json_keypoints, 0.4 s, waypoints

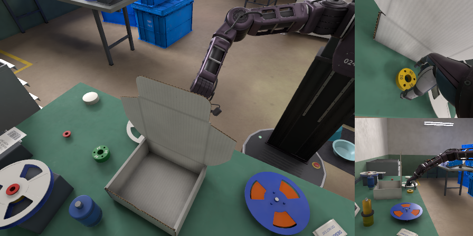R 606 -380 35, 0 0 -100, 99 -14 0, 49, tips 13 -3 104, 13 80 105, 5 36 62, -8 34 55, -18 33 50. Base. Camera 940 -136 617, -52 -42 -74, -61 79 -1
{"arm": {"points": [605.9, -380.1, 155.1, 571.8, -375.5, 35.1, 639.8, -385.3, 35.0], "thumb": [13.1, -2.8, 104.0], "index": [12.6, 80.5, 104.9], "middle": [5.3, 36.5, 62.3], "ring": [-8.0, 33.9, 55.1], "little": [-18.0, 33.0, 49.9]}, "base": [0.0, 0.0, 0.000]}

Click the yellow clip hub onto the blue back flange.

{"arm": {"points": [606.3, -380.0, 131.8, 572.4, -375.5, 11.8, 640.1, -385.2, 11.8], "thumb": [13.1, -2.7, 104.0], "index": [12.7, 81.3, 104.8], "middle": [5.4, 36.5, 62.4], "ring": [-8.0, 34.0, 55.2], "little": [-17.8, 33.1, 50.0]}, "base": [-0.1, 0.1, 0.000]}
